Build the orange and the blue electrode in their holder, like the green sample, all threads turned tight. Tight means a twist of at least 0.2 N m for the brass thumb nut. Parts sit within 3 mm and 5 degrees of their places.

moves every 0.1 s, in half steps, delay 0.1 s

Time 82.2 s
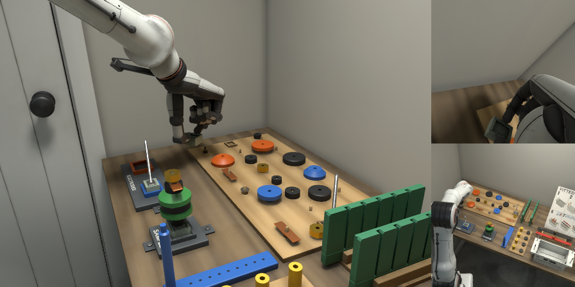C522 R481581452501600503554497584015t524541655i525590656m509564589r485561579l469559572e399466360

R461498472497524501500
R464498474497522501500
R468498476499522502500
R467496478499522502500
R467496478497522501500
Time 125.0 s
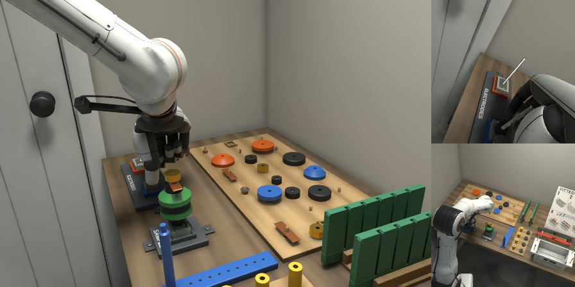C522 R463589414495600498487501599012t525542654i525591656m509561602r486558588l469557580e399464350

Rm499501502r500500503l500500502
Rr500499504l501499503
R508494498500504500500t500502500i500498500
R523488498500514500500t501506499i501495498m500500497r500500499l501500499
R534486499502524501500t500503500i500497499m501500500r500500501l501500500
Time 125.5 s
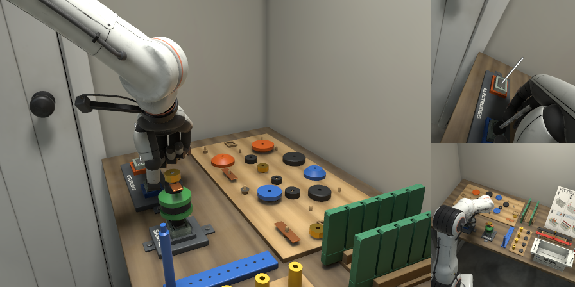C522 R465588414494600498490501599011t524543654i525590656m508562605r486557593l470555584e399464349

R540488497503532499500t500499501i500501501m500500502l500500501
R543492497501536498500
R542494499501538498500
R543496500501538498500t500499500
R544496498501538498500
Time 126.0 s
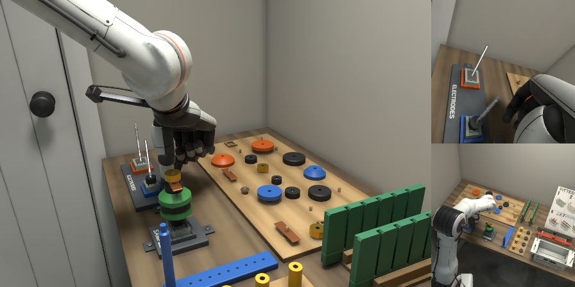C522 R476586414494600501521500598011t524544655i525590657m509562606r486557594l470555585e399464348

R544496498501538498500
R543496500499538497500
R543496500499536497500
R543494500501538496500
R542494499502538497500
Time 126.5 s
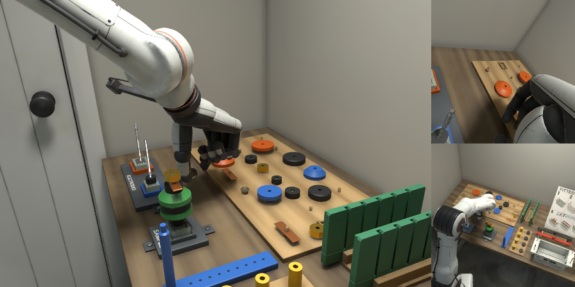C522 R489586414494600503554501584011t524543655i525590657m509562606r486557594l470555585e399464349

R543494500502538497500
R545496501499538497500
R543496500499536497500
R540496500499534497500
R536496500499532497500
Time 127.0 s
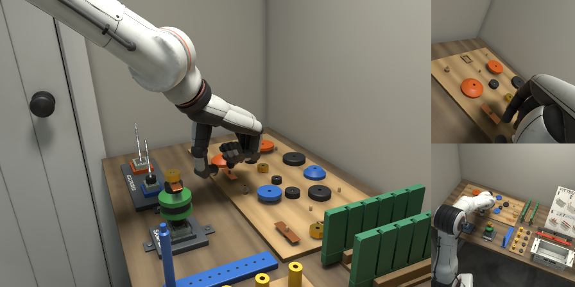C522 R501585414496600506580500560011t524543655i525590657m509562606r486557594l470555585e400465350

R533496500499530497500
R531496501501528498500
R531496501501526498500
R529496500499526497500
R532496499499528497500
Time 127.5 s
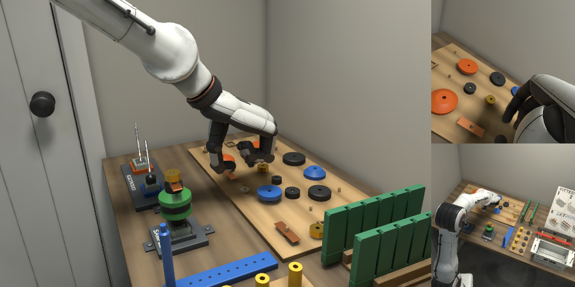C522 R509584414498600507592499538011t524543655i525590657m509562606r486557594l470555585e403466353

R533496500498530499500
R537498498498532499500
R542496499499536497500
R543498500501538498500
R543498500498536499500
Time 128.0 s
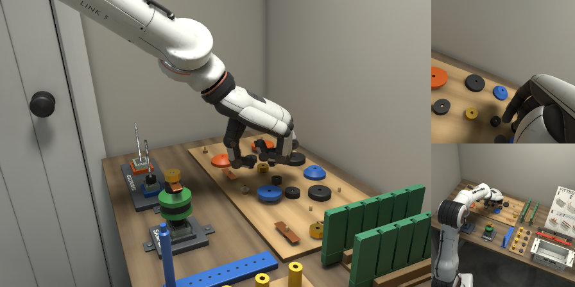C522 R521584414501600508600499506011t524543655i525590657m509562606r486557594l470555585e408469358

R535504497498526499500
R523510498
R511510498
hold
hold
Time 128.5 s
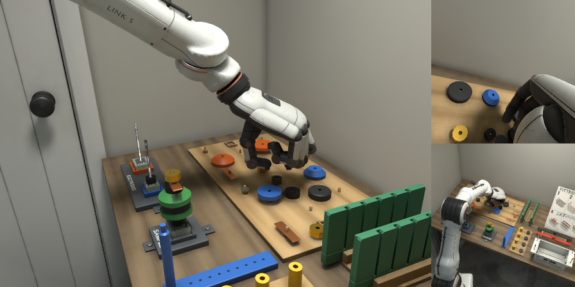C522 R528586414502600507600499491011t524543655i525590657m509562606r486557594l470555585e414473362

R498498499
hold
R499504502
R500516507
R501526510
R500530507500502500500
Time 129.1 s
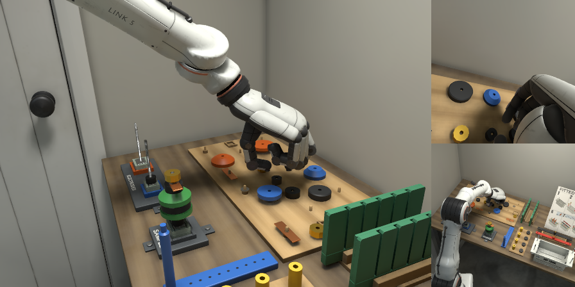C522 R528587415502600507600498491011t524543655i525590657m509562606r486557594l470555585e415473363

R501528503
R499522502
R498514499
R497506498
hold
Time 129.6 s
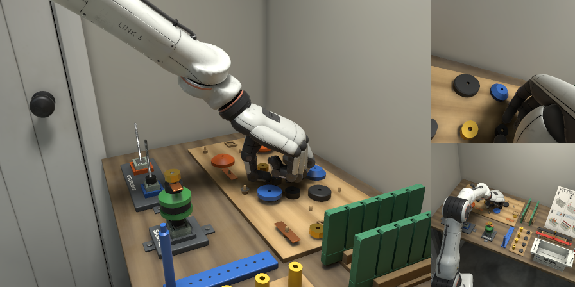C522 R528595416502600507599499490011t524543655i525590657m509562606r486557594l470555585e418476365

hold
Rt500501500i500498500
R501498498t500505500i500494500
hold
Rt500500499i501494500
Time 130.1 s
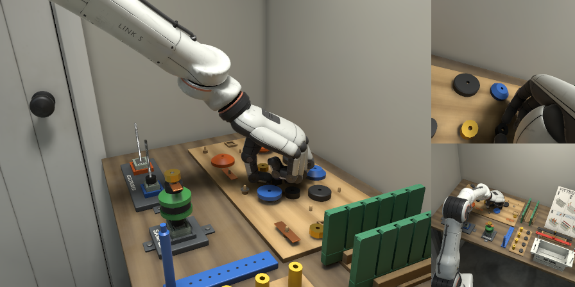C522 R529595416502600507599498490007t524546655i525587657m509562606r486557594l470555585e418476365

Rt500498499i501494499
Rt500499500i500499499
Rt500503499i500498498m500500499r500500499l501500499
Rt501506498i501497498m500500495r500500496l501500496
Rt501507498i501495498
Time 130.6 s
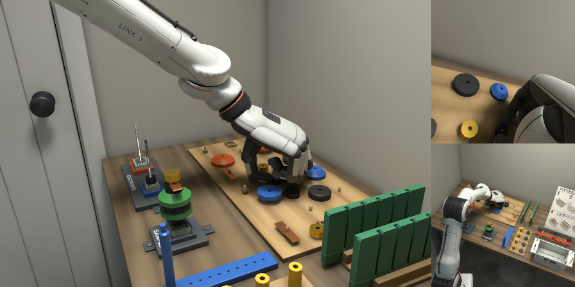C522 R529595416502600507599498490006t524545654i526584656m509562605r486557593l470555584e418476365

Rm500500495r500500496l501501496
Ri500494498m500500496r500500496l501501496
Rt500506498m500500496r500500496
Rm500500496r500501496l500501497
Rm500500496r500501496l500501497
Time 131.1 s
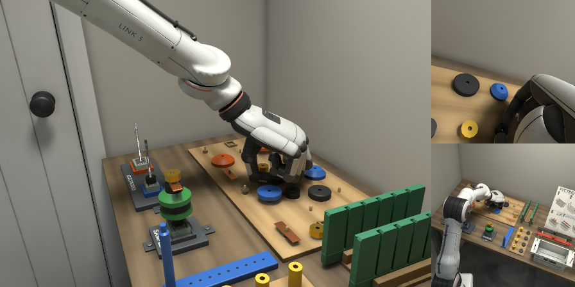C522 R529595416502600507599498490005t524546654i525583657m509562597r486557586l470556578e418476365

Rt501506498m500500496r500501496l500501497
Rm500500496r499501496l500501497
hold
Rm500501497r499502498l500501498
R498492499
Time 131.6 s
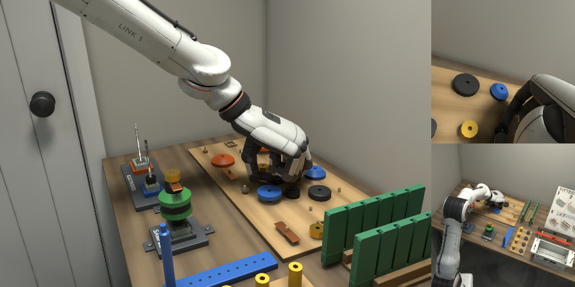C522 R529595416502600507599498490005t524546654i525583657m509562591r486559581l469558573e418476365

R498484499
R498472499m500501499r500502499l500501500
R498466499
R485456505498494499500
R467452510498486499500
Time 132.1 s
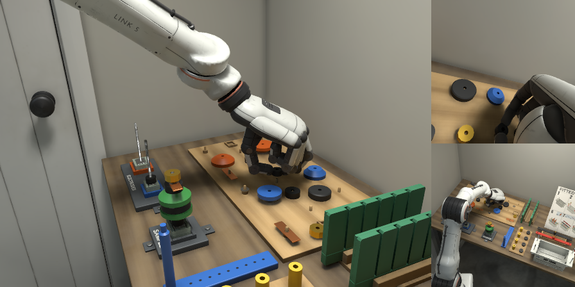C522 R528589416502600507600498490006t525546654i525583657m509564589r486561579l468560572e417474364

R448456514500476500500
R433464518502468501500
R426470521500464500500
R425472523500462500500
R425474523501462503500
